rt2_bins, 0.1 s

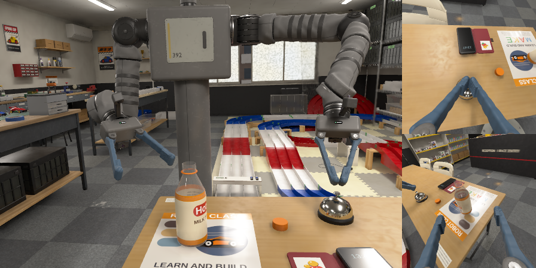R 578 -115 844, 68 54 -50, 62 -79 0, 124. L 603 337 797, 58 -21 -79, -34 -94 0, 0. Camera 1216 2 1049, -98 2 -21, 3 100 -3

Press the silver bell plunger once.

0 128 128 128 128 128 128 1 128 128 127 128 128 128 255
